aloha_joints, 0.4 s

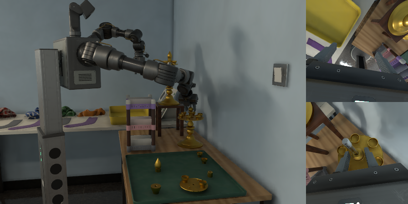R joints 68 47 -77 86 -45 -12 81, 676 -279 234, 52 38 -76, 58 -81 0, 41. L joints 124 22 -125 84 -72 33 148, 587 243 438, 0 0 -100, 0 -100 0, 110. Torso joints 844. Base. Camera -354 -1553 545, 50 85 -16, 86 -51 0
[2.158, 0.376, -2.181, 1.473, -1.258, 0.576, 2.590, 1.00, 1.192, 0.820, -1.336, 1.498, -0.785, -0.203, 1.416, 0.38, 0.844, 0.000, 0.000, 0.000]

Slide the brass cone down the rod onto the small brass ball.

[2.160, 0.377, -2.179, 1.478, -1.259, 0.574, 2.594, 1.00, 1.193, 0.936, -1.303, 1.656, -0.827, -0.231, 1.491, 0.52, 0.844, 0.000, 0.000, 0.000]
